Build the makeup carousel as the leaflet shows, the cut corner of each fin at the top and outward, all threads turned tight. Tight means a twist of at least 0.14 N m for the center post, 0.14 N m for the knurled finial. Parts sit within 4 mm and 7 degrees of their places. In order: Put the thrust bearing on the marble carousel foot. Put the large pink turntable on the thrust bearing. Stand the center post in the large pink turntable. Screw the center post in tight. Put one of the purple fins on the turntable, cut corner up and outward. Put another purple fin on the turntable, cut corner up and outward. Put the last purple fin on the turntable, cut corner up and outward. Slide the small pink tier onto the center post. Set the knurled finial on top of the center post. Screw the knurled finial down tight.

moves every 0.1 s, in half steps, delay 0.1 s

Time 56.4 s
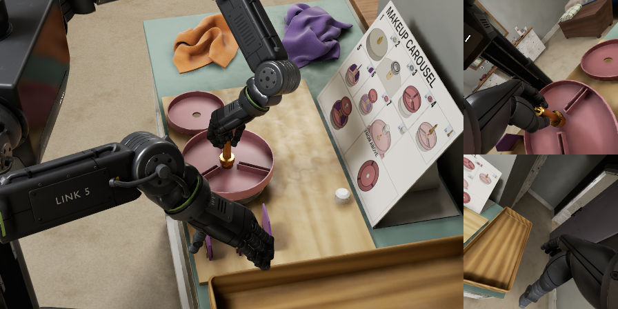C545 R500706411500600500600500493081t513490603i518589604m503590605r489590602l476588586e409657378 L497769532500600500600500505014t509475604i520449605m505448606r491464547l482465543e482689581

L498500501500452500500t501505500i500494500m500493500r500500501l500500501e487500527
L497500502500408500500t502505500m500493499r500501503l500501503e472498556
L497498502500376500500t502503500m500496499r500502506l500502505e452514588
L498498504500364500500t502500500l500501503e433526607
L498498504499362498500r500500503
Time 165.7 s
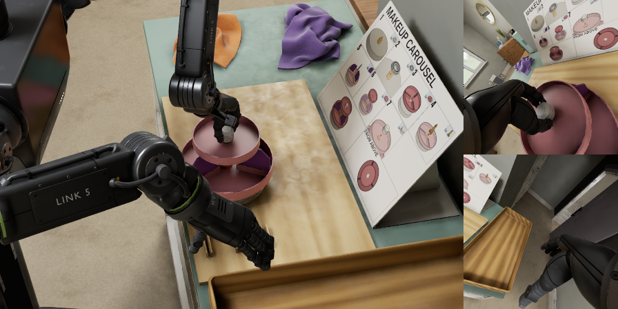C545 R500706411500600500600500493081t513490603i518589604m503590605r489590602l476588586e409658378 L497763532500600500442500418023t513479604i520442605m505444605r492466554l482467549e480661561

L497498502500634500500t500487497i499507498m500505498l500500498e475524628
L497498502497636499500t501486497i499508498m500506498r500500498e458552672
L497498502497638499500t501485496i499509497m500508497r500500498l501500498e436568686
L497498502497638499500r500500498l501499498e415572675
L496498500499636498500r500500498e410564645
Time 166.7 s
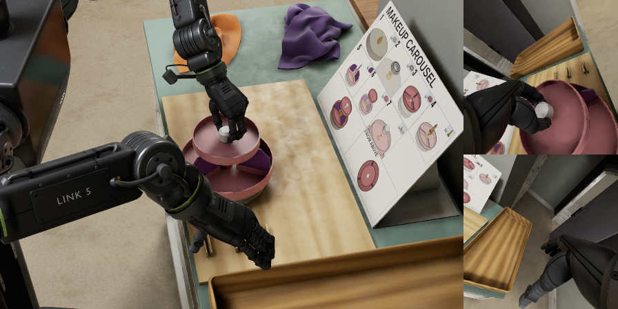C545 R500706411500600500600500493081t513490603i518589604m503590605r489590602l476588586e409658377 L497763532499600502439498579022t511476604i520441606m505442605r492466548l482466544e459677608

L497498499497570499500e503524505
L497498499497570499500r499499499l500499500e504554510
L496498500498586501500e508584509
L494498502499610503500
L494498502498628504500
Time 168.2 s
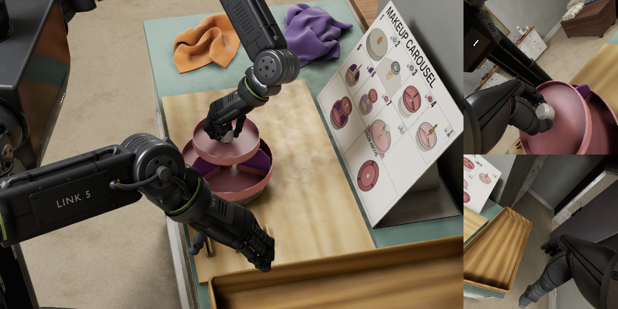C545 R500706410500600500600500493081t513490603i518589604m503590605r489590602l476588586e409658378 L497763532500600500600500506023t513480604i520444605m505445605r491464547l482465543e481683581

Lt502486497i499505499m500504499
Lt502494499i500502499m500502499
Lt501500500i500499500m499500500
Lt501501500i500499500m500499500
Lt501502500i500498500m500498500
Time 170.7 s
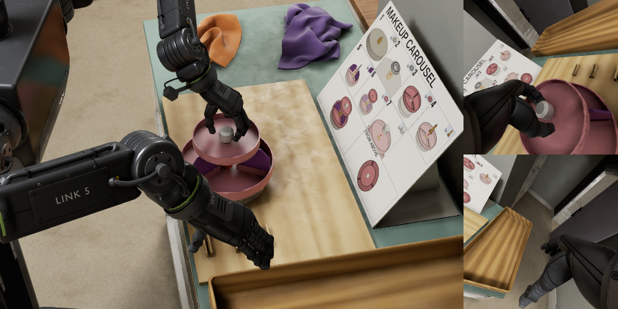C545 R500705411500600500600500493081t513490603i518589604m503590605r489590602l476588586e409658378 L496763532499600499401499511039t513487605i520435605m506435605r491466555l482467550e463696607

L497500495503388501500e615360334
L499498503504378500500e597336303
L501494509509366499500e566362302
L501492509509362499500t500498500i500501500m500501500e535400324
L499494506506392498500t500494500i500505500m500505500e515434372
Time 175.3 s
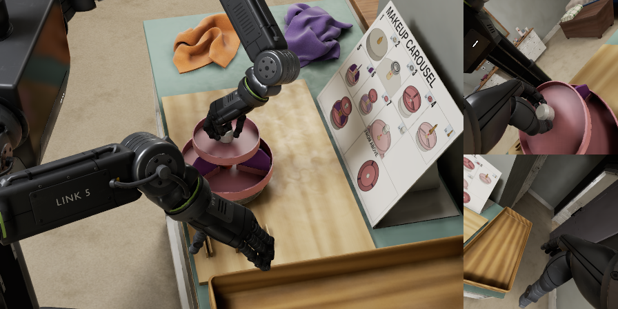C545 R500706411500600500600500493081t513490603i518589604m503590605r489590602l476588586e409657378 L497763532500600500600500505026t512482605i520443605m505443605r491464547l482465543e481683581

L498500501500490500500t501502500i500496500m500497500
L498500501500452500500t501506500i500493500m500492500r500500502l500500502e487500527
L498500501500408500500m500493500r500502505l500500503
L497500502500378500500t500503500r500501503l500501503e450530593
L498498504500366500500i500499500r500501505l501502504e430542613
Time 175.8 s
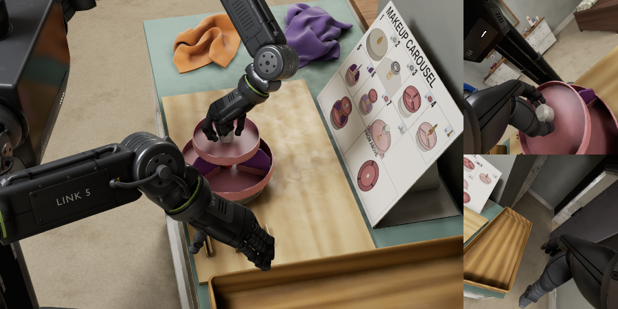C545 R500706410500600500600500493081t513490603i518589604m503590605r489590602l476588586e409658378 L497763532500600500593500538039t513488605i520435605m505436605r491465550l481465545e477684589

L496498505500362500500t500499500r500501504
L498498504499360498500e420524594
L498498501497362499500l500500501
L497496499497366499500r500500501l500500501e428514565
L499496498497378499500l500500501
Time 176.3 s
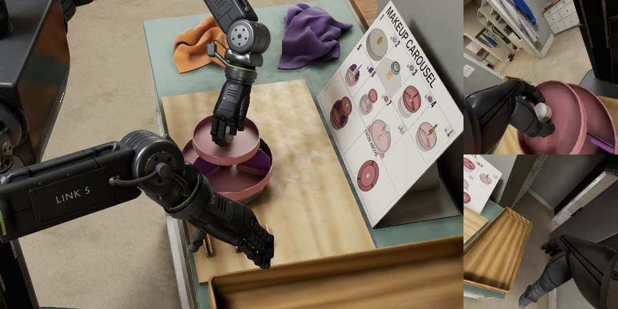C545 R500705411500600500600500493081t513490603i518589604m503590605r489590602l476588586e409657378 L497763533500600502515498599039t513487605i520435605m505435605r491466555l482467549e461688609

L496496498496392498500
L495496496496400498500
L495496496497398499500
L498496497499392498500
L501496497498382497500e518542491
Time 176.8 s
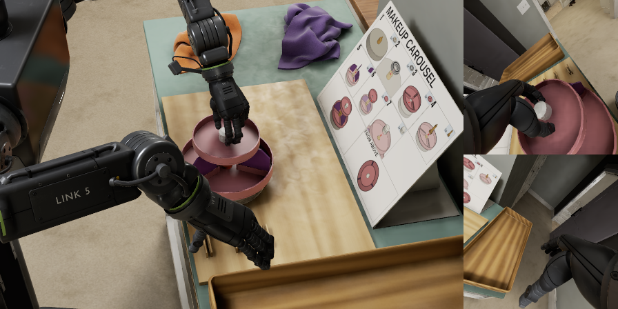C545 R500706411500600500600500493081t513490603i518589604m503590605r489590602l476588586e409657378 L496763532498600502438497579039t513487605i520435605m505435605r491466555l482467550e455691614

L502494499498372494500
L502494499498372494500e567526445
Re503500501 L500496496500380496500e587494421
L497500492500390500500e608418379
L498500497503386501500e612352326
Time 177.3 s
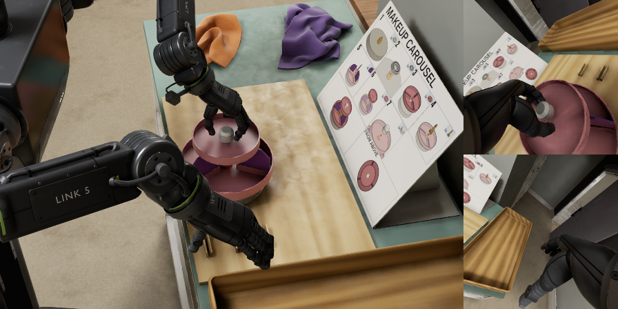C545 R500706411500600500600500493081t513490603i518589604m503590605r489590602l476588586e409657378 L496763531498600498400498492039t513487605i520435605m505435605r491466555l482467550e469692601

L500498504504374500500e592338299
L502494511509364499500e559368306
L500492507507366500500t500497500i500502500m500502500e530408331
L498492504504402500500t500494500i500505500m500505500e511440379
L498494504504446500500e501462428
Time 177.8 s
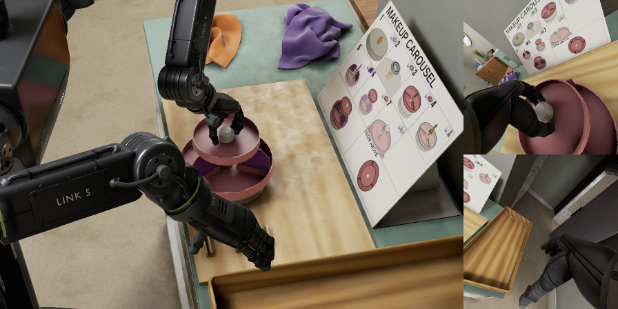C545 R500706410500600500600500493081t513490603i518589604m503590605r489590602l476588586e409657378 L497763532500600499441499419037t513486605i520436605m505436605r491466555l482467550e481666565

Lt500494499i500505500m500505500e499478461
Lt499495499i500505500m500505500e498484475
Lt499495500i500505500m500505500
L498500501500500500500t499501500i500501500m500505500
Lm500505500
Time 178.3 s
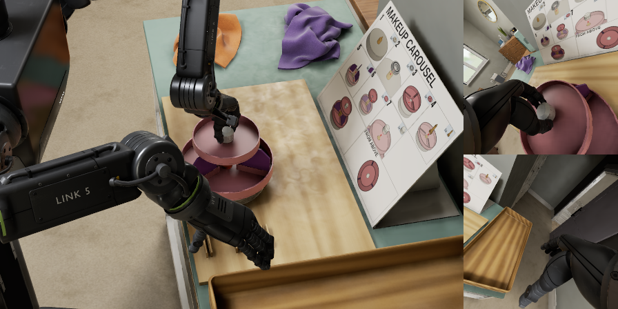C545 R500706411500600500600500493081t513490603i518589604m503590605r489590602l476588586e409657378 L497763532500600500454500411025t513480605i520442606m505443605r491466555l482467550e481663559

L498500501500506500500t500496499i500503499m500501499
L497500502500542500500t501490498i499506499m500503498r500500499l501500499
L498500501500588500500t501486497i499507499m500505498r500500497l501500498
L497498502498622501500t501488498e480496577
L496498500498634501500t500487497i499507498l501500498e473524629
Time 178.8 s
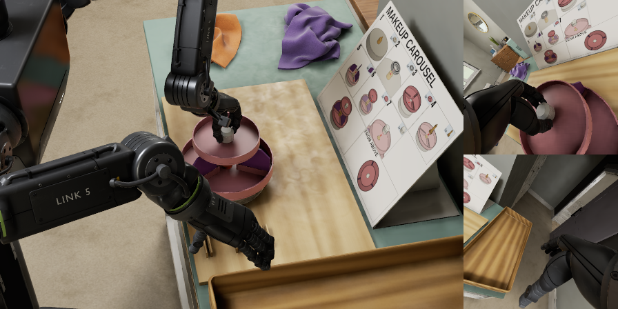C545 R500706411500600500600500493081t513490603i518589604m503590605r489590602l476588586e409657378 L497763532500600501428500430023t513479604i520443606m505445605r491466554l482467548e479661564

L496498500497636499500t501486497i499508498m500507498r500500498l501500498e458554672
L497498502497638499500t501486496i499510497m500508496r500500498e435570684
L496498500499638498500r500500498l500500498e417570674
L496498500499636498500m500508497r500500498l500500498e410562645
L494498502496624498500r500500498e423546599
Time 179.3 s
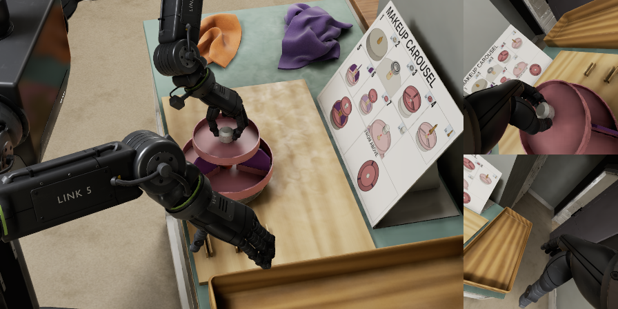C545 R500706411500600500600500493081t513490603i518589604m503590605r489590602l476588586e409658378 L497763532498600501403498526022t513478604i520442605m505444605r492466551l482467545e466673600

L494498502497608499500
L494498502496594500500r500499498l500499499
L496498500497584499500e489510512
L496498500496576500500e497510507
L496498500497570499500e503528505
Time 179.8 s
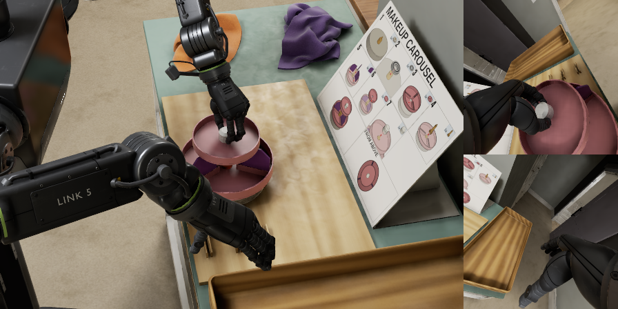C545 R500706411500600500600500493081t513490603i518589604m503590605r489590602l476588586e409658378 L497763532500600502454499589022t511477604i520442605m504443605r492466548l482466544e459677608

L496498500497570499500e500554514
L496498500498586501500e508586509
L494498502499610503500
L494498502498628504500
L493498500498636504500
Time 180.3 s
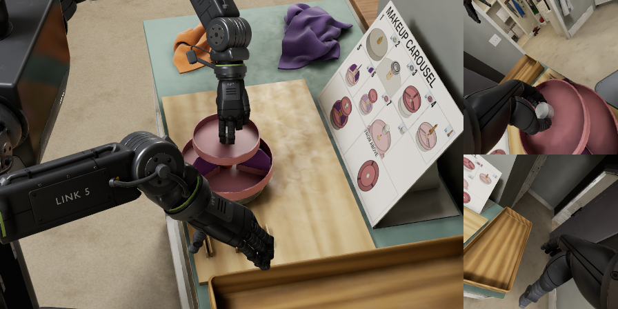C545 R500706411500600500600500493081t513490603i518589604m503590605r489590602l476588586e409657378 L497763532501600502513498599022t511477604i520442605m504443605r492466548l482466544e463690607

L493496500498638504500e575520421
L492496503498640504500e577498408
L494498502499640503500t504487497r500499499l500499499e576466392
L494498502501636502500e571438377
L495496503501600502500t505485496i499507498e550440399
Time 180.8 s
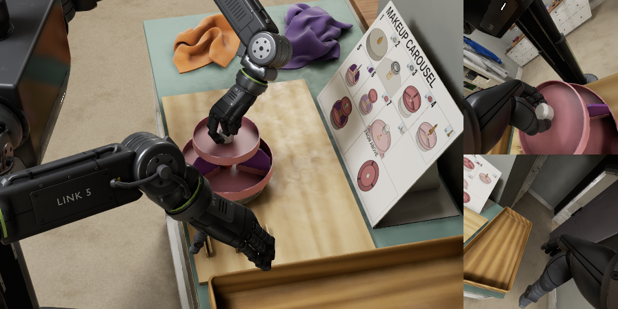C545 R500706411500600500600500493081t513490603i518589604m503590605r489590602l476588586e409658378 L497763532501600499596499529022t511480604i520444605m504445605r492465547l482465543e478688588

L496496505502554503500
hold
L496496505501504502500
hold
Lt503486497i499506499m501505498r500499500
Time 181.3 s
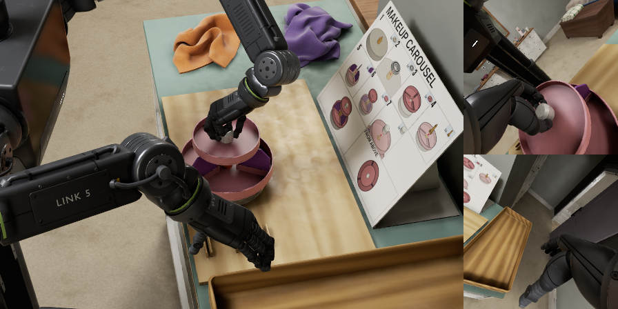C545 R500706411500600500600500493081t513490603i518589604m503590605r489590602l476588586e409657378 L497763532500600500600500505022t512480604i520444605m504445605r492465547l482465543e481683581

Lt501494499i499502499m500502499
Lt500501500i500499500m500499500r500501500
Lt500501500r500501500
L496498505500498500500t501502500i500498500m500498500
Lt501502500i500497500m500498500
L497500502500496500500t501504500i500495500m500495500
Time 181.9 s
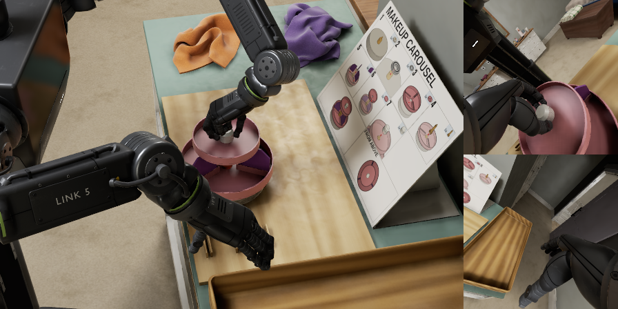C545 R500706411500600500600500493081t513490603i518589604m503590605r489590602l476588586e409657378 L497763532500600500600500505028t511483605i520442605m504443605r492465547l482465543e481683581

L498500501500460500500t501506500i500494500m500492500r500502502l500501501e491502520
L497500499500416500500t501503500m501494500r500501505l500502505
L498500501500382500500i500497500m501496500l500501504e455522586
L498498504500368500500r500500503e436538607
L498498504500362500500r500500502l501501502
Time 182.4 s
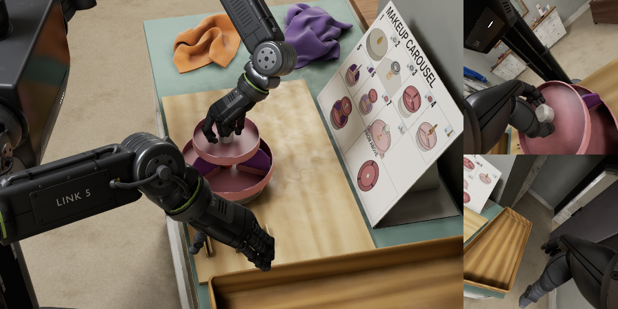C545 R500706411500600500600500493081t513490603i518589604m503590605r489590602l476588586e409658378 L497763532500600501586499552039t513487605i520436605m505435605r492466552l482467547e475686593

L498498504497360499500r500500502l501501502e419530599
L498498501497362499500l501501502
L498498501497364499500r500500502e425516569
L497496499497376499500l500500501e440504550
L496496498496388498500
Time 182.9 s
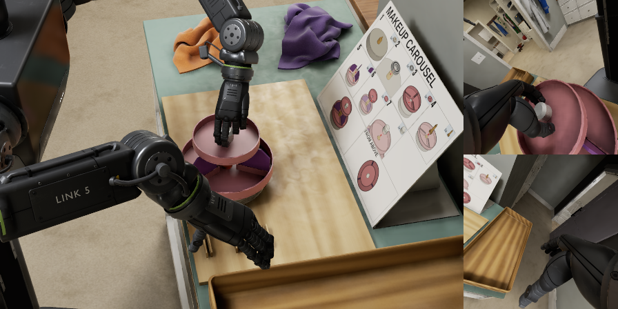C545 R500706411500600500600500493081t513490603i518589604m503590605r489590602l476588586e409658378 L497764533499600502491498600039t513487605i520435605m505435605r492466555l482468549e459689611

L495494496496400498500
L495496496497400499500l500500501
L496496498499394498500
L499496498499384498500e513542494
Re504498502 L502496499500372496500e541534471
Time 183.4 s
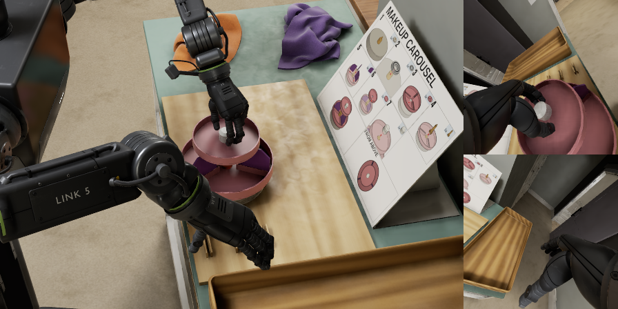C545 R500706411500600500600500493081t513490603i518589604m503590605r489590602l476588586e409657378 L496764532498600501429497570039t513487605i520435605m505435605r492466555l482468550e455693613

L503496498498370494500
L501496497500378496500e582508428
L497498492499390498500e604432391
L497500495503388501500e615360334
L500498504504376500500e599334302
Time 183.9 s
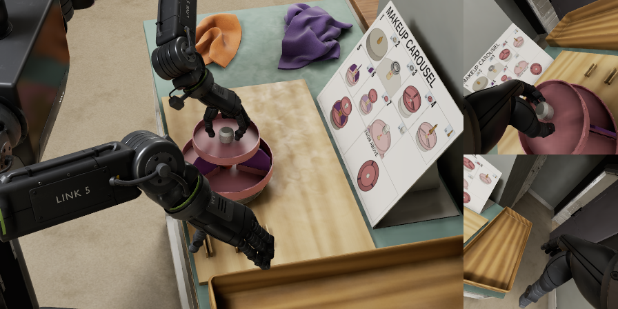C545 R500706411500600500600500493081t513490603i518589604m503590605r489590602l476588586e409657378 L496764531498600497401498487039t513487605i520435605m505435605r492466555l482468550e473687595

L502494511509366499500e566362302
L501492509509362499500t500498500i500501500m500501500e536400325
L498494504506394498500t500494500i500504500m500505500e515434372
L497496502504438500500e503460420
Lt500495500i500504500m500505500e498474456
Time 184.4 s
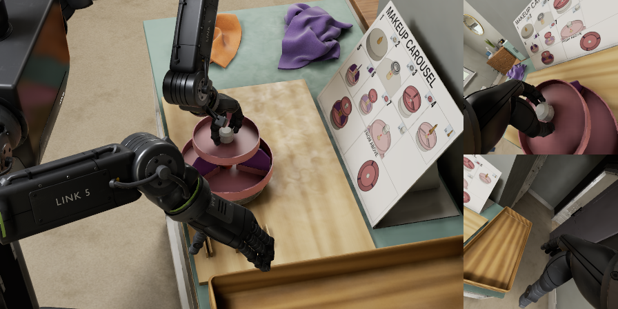C545 R500706410500600500600500493081t513490603i518589604m503590605r489590602l476588586e409657378 L496763532500600499448500414034t513484605i520437605m505437605r492466555l482468550e482666563

L498498504501494502500t500495500i500504500m500505500e497482473
Lt500495500i500504500m500505500e496486483
Lt499500500i500504500m500505500
Li500499500m500505500
Lt500494499i499502500m500502499
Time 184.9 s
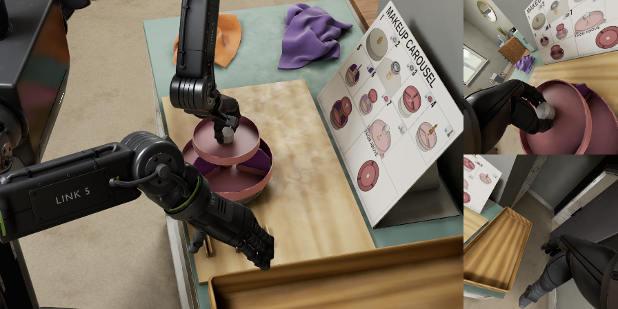C545 R500706411500600500600500493081t513490603i518589604m503590605r489590602l476588586e409657378 L496763532500600500453500412026t513481605i520441605m505443606r492466555l482468550e481663559

L499500503500534500500t501487497i499505499m500504498r500499498l500499498
L499500503500578500500t501486496i499506498m500505497r500500497l501500498e491488534
L497498502500616500500t500488497i500505499e484494567
L497498502499632498500t500488497r500500498l501500498e477518617
L497498502497636499500t501487497i499506499m500507498r500500498e462546660
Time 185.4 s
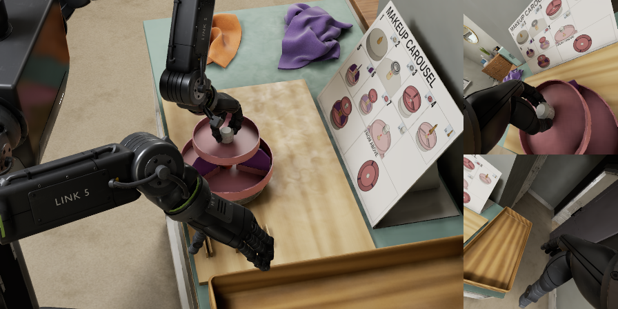C545 R500706410500600500600500493081t513490603i518589604m503590605r489590602l476588586e409657378 L497763532499600501418500443023t513479604i520442605m505444605r492466553l483467548e479662569

L497498502497638499500t501486496i499507498m500508497r500500498l500500498e439564684
L497498502499638498500t501486496i499508498r500500498l500500498e419570678
L496498500499638498500r500500498e410564650
L496498500499626498500r500500498l500500498e418550614
L496498500497610499500r500499498e441532571
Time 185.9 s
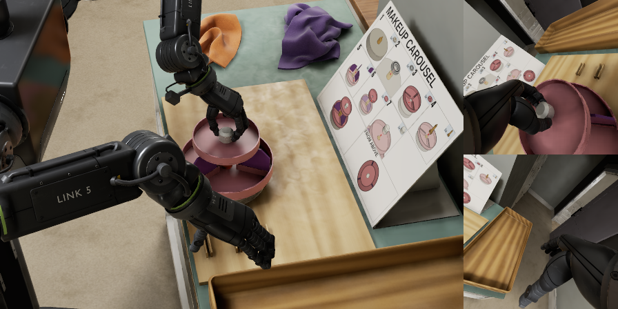C545 R500706411500600500600500493081t513490603i518589604m503590605r489590602l476588586e409657378 L497763532499600502409498541023t512477604i520441605m505443605r492466550l483467545e464675603

L496498500496598500500
L496498500496586500500e485506514
L496496500496578500500e496506505
L496496500497570499500t503488497m500510497r499499499l500499499e502522503
L497496499497568499500e500548512
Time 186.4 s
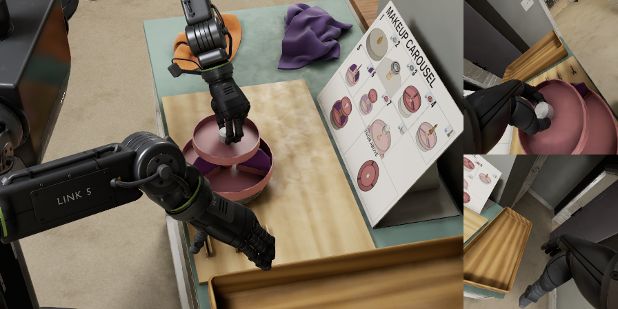C545 R500706411500600500600500493081t513490603i518589604m503590605r489590602l476588586e409657378 L497763532500600501457499590023t511477604i520441605m505442605r492465548l482467544e459678608

L494498499498582501500e502580515
L494498502498606501500
L494496502498626504500
L493496500498636504500
L493496500498638504500e575524424
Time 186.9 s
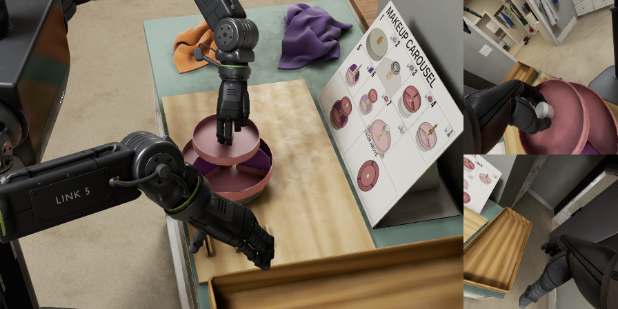C545 R500706411500600500600500493081t513490603i518589604m503590605r489590602l476588586e409657378 L497763532501600502529498596023t512477604i520441605m505442606r491465547l482466543e465691605

L491496501498640504500e576502411
L491498501499640503500e579476393
L493496500499638503500t505486496r500499499l500499500e574444377
L495496503501608502500e554436392
L496496505502564503500
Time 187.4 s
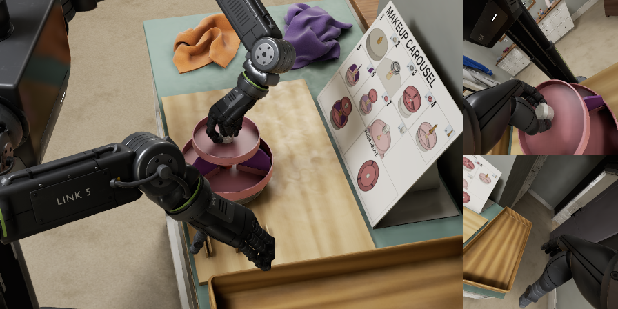C545 R500706411500600500600500493081t513490603i518589604m503590605r489590602l476588586e409657378 L497763531501600499597499524023t512479605i520444605m505445605r491464547l482466543e480685584

Lt503483496i499505499m500506498
L494496506
hold
Lt503484496
Lt502493499i500502500m500503499
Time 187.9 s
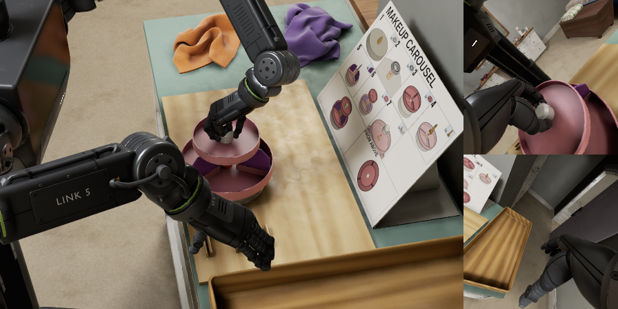C545 R500706411500600500600500493081t513490603i518589604m503590605r489590602l476588586e409657378 L497763532500600500600500505023t512479605i520443605m505444605r491464547l482465543e481683581

Lt501500500i500499500m501500500
Lt501501500m500499500
Lt501501500i500498500m500498500
Lt501501500i500497500m500498500
L498500501500498500500t501502500i500496500m500497500
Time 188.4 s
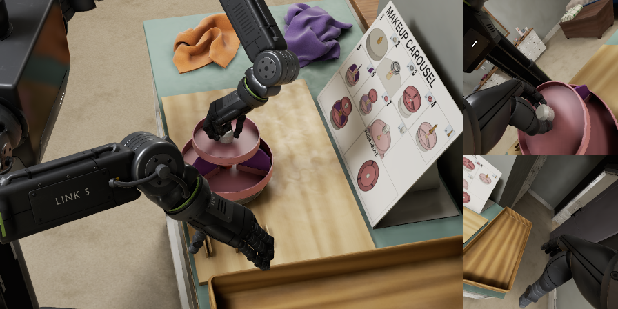C545 R500706411500600500600500493081t513490603i518589604m503590605r489590602l476588586e409657378 L496763532500600500600500505028t511482605i520442605m505442606r491464547l482465543e481683581

L498500501500470500500t501506499i500493500m500493500r500500501l500501503
L498500501500426500500t501505499i500495500r500502505e479502545
L497500502500388500500t500503500r500501504l501502503e457516582
L497498502500368500500r500502506l501501504e439538605
L498498504499362498500t500499500
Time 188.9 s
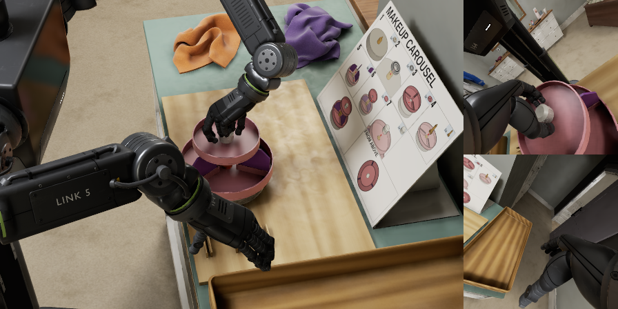C545 R500706411500600500600500493081t513490603i518589604m503590605r489590602l476588586e409657378 L497763532500600501588499548040t512488604i520435605m505435606r492465551l482467546e475685592

L498498504497362499500r500501504
L498498501497364499500l500500501e420514587
L497498499497366499500m501500500l500500501e425520572
L499496498497370499500e436512555
L496496498497380499500e447512543
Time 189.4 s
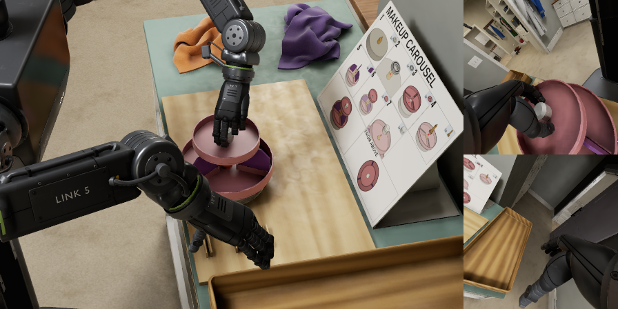C545 R500706411500600500600500493081t513490603i518589604m503590605r489590602l476588586e409657378 L497764533500600502505498600039t513486604i520435605m505435606r492467555l482467550e459689610

L495494496496388498500e462520529
L495496496496390498500
L498496497498386497500
L502496499498378497500
L503494498500370496500m500501499
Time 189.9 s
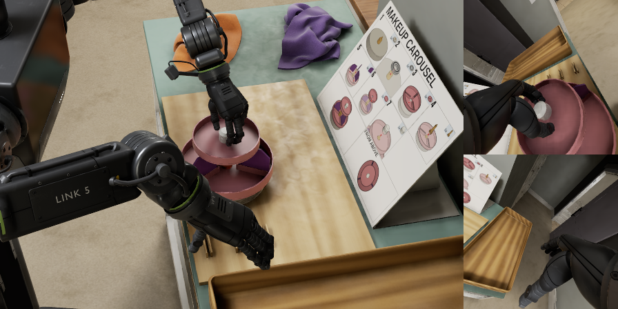C545 R500706411500600500600500493081t513490603i518589604m503590605r489590602l476588586e409657378 L496764532498600502427497569039t513486604i520435605m506435606r492467555l482467550e454696614

L503494498498392494500t500495500i500505500m500506499
L501494497498434494500
Li500505500
Lt500496500i500505500m500504500
Lt500496500i500505500m500504500
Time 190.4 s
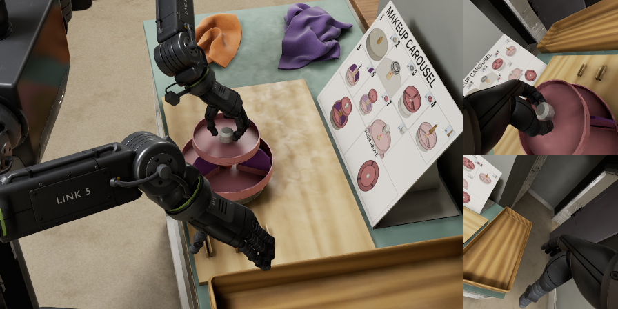C545 R500706411500600500600500493081t513490603i518589604m503590605r489590602l476588586e409657378 L497763532500600500402500518029t513482604i520440605m506440605r492467555l482467550e460700609

L497500502500500500500i500499500m500499500
Lt500496500i500499500
Lt500498499i500503499m499502499
L497500499500530500500t500493499i499508499m499506499r500500499l500500499e488484510
L498500501501574502500t501488497i499511498m499509498r500500497l501500498
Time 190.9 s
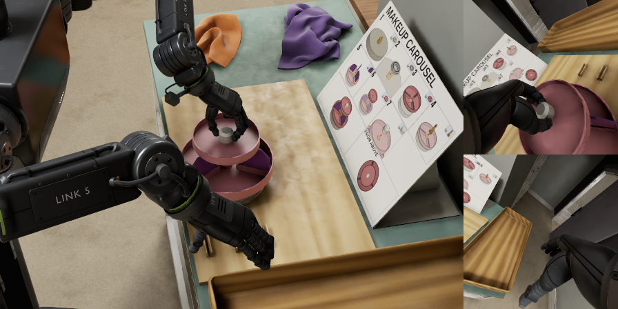C545 R500706411500600500600500493081t513490603i518589604m503590605r489590602l476588586e409657378 L496763532500600500402500518026t513478604i520440605m505440605r492467555l482467550e460700610

L497500502501610502500t501487497m500508498
L494500502498622501500t501486496i499510498l501499498
L494498502497620499500r500500498l501500498
L497498502497614499500t502488497m500508498r500500498
L499498503497608499500r500500498l500500498
